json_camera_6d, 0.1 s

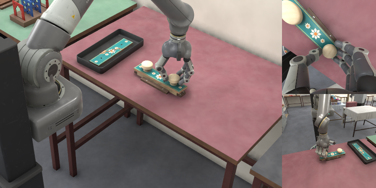R 131 -70 1870, -4 78 63, 100 -2 9, 42, tips 0 -32 176, 30 26 177, 0 34 178, -30 26 177. Base. Camera 1988, 3 -78 -63
{"arm": {"position": [0.131, -0.070, 1.870], "rotation": [-0.080, -0.629, 0.773, 0.996, -0.020, 0.086], "gripper": 0.042, "thumb": [0.000, -0.032, 0.176], "index": [0.030, 0.026, 0.177], "middle": [0.000, 0.034, 0.178], "ring": [-0.030, 0.026, 0.177]}, "base": [0.000, 0.000, 0.000]}

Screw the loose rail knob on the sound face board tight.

{"arm": {"position": [0.131, -0.069, 1.870], "rotation": [0.388, -0.567, 0.726, 0.921, 0.272, -0.280], "gripper": 0.027, "thumb": [0.000, -0.025, 0.174], "index": [0.030, 0.025, 0.177], "middle": [0.000, 0.024, 0.176], "ring": [-0.030, 0.026, 0.177]}, "base": [0.000, 0.000, 0.000]}
